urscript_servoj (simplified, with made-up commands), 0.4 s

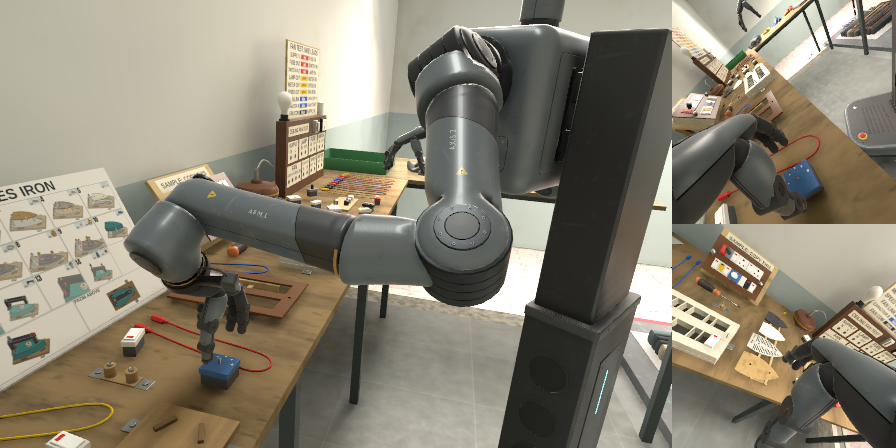R joints 8 40 0 121 45 -84 5, 540 -302 231, -2 0 -100, 94 34 -2, 96, tips 17 -13 122, 29 106 123, 6 107 125, -18 107 121. L joints -40 36 35 114 87 -86 -79, 237 487 75, -1 0 -100, -54 84 0, 72, tips 17 -3 123, 28 -91 125, 6 -91 125, -13 -40 67. Torso joints 760. Base. Camera -320 778 463, 70 -65 -30, -67 -74 6
right: servoj([0.1466, 0.7020, -0.0035, 2.1087, 0.7903, -1.4705, 0.0832])
right: rq_move(0)
right: set_thumb([0.017, -0.013, 0.122])
right: set_index([0.029, 0.106, 0.123])
right: set_middle([0.006, 0.107, 0.125])
right: set_ring([-0.018, 0.107, 0.121])
left: servoj([-0.6952, 0.6272, 0.6053, 1.9833, 1.5172, -1.5001, -1.3822])
left: rq_move(65)
left: set_thumb([0.017, -0.003, 0.123])
left: set_index([0.028, -0.091, 0.125])
left: set_middle([0.006, -0.091, 0.125])
left: set_ring([-0.013, -0.040, 0.067])
set_torso([0.760])
set_base([0.000, 0.000, 0.0000])

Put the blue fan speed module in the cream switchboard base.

right: set_index([0.029, 0.106, 0.124])
right: set_middle([0.006, 0.106, 0.125])
left: servoj([-0.6812, 0.6313, 0.5966, 1.9416, 1.5229, -1.5033, -1.4159])
left: rq_move(93)
left: set_thumb([0.017, -0.010, 0.123])
left: set_index([0.028, -0.087, 0.125])
left: set_middle([0.006, -0.086, 0.125])
left: set_ring([-0.013, -0.040, 0.066])
set_base([0.000, 0.000, -0.0004])
